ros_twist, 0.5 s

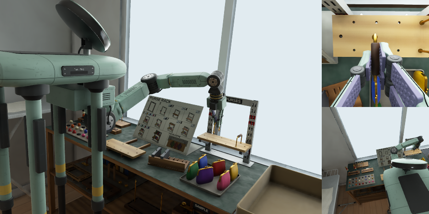R 689 -376 1002, 33 0 -94, -1 -100 0, 10. Base. Camera -483 -876 1354, 78 58 -23, 61 -79 6

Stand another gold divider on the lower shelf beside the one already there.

twist: {linear: {x: 0.062, y: -0.101, z: -0.033}, angular: {x: 0.00, y: 0.00, z: 0.00}}
gripper: {position: 0.000}
cmd_vel: {linear: {x: 0.000, y: 0.000}, angular: {z: 0.000}}
